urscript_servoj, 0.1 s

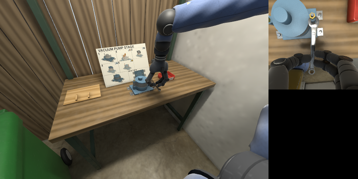R joints 140 45 -128 127 -72 25 -109, 604 -281 93, 1 -3 -100, 4 -100 3, 5, tips 0 -16 159, 15 11 161, -15 11 160. Torso joints 497. Base. Head -13 39. Camera 138 -25 474, 76 -17 -63, -22 -98 0
servoj([2.4374, 0.7940, -2.2365, 2.2106, -1.2637, 0.4398, -1.8955])
rq_move(247)
set_thumb([0.000, -0.016, 0.159])
set_index([0.015, 0.011, 0.161])
set_middle([-0.015, 0.011, 0.160])
set_torso([0.497])
set_base([0.000, 0.000, 0.0000])
set_head([-0.2229, 0.6798])

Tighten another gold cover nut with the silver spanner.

servoj([2.4373, 0.7934, -2.2363, 2.2079, -1.2644, 0.4405, -1.8973])
rq_move(255)
set_thumb([0.000, -0.003, 0.152])
set_index([0.015, -0.002, 0.153])
set_middle([-0.015, 0.001, 0.154])
set_base([0.000, 0.000, 0.0001])
